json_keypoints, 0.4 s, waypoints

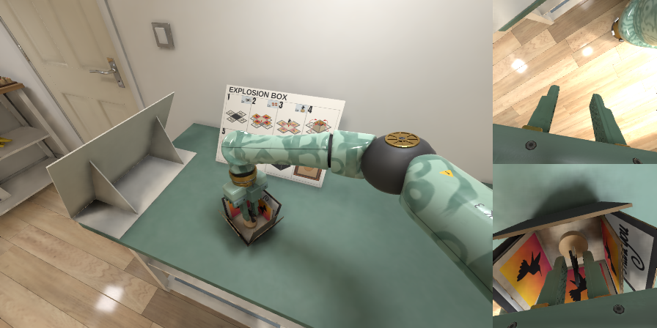R 496 -15 853, -17 -14 -98, 61 -79 0, 22. L 322 463 975, 0 0 -100, -91 -42 0, 40. Base. Camera 173 0 1325, 75 -1 -66, -1 -100 0
{"right": {"points": [516.9, 1.3, 970.0, 483.6, 1.6, 852.8, 509.1, -31.6, 853.0]}, "left": {"points": [322.1, 463.0, 1095.5, 294.3, 450.6, 975.5, 349.0, 475.8, 975.4]}, "base": [0.0, 0.0, 0.000]}

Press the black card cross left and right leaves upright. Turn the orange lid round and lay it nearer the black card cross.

{"right": {"points": [516.8, 1.8, 1051.2, 483.6, 2.1, 934.0, 509.1, -31.0, 934.2]}, "left": {"points": [322.0, 463.1, 1095.5, 294.3, 450.7, 975.6, 349.0, 475.9, 975.4]}, "base": [0.1, 0.1, 0.000]}
